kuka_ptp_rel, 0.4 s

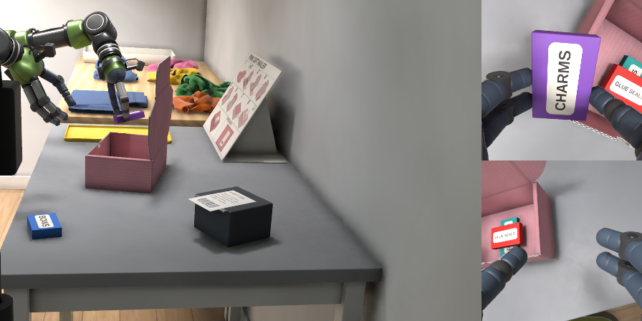R joints 13 -12 121 60 -82 74, 511 -172 987, 62 20 -76, 0 -97 -26, 60, tips 0 -39 146, 12 37 146, -12 38 147. L joints 0 3 103 37 -75 111, 564 154 913, 25 -1 -97, 41 -91 11, 45, tips 0 31 145, 12 -31 147, -12 -31 147. Torso joints 696. Base. Camera 953 -1481 1284, -4 96 -28, 100 6 7

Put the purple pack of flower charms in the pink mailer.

R: GRIP(59.9)
L: PTP_REL {A1 -8.82, A2 10.07, A3 -11.92, A4 -0.32, A5 -8.09, A6 -0.86}
L: GRIP(29.9)
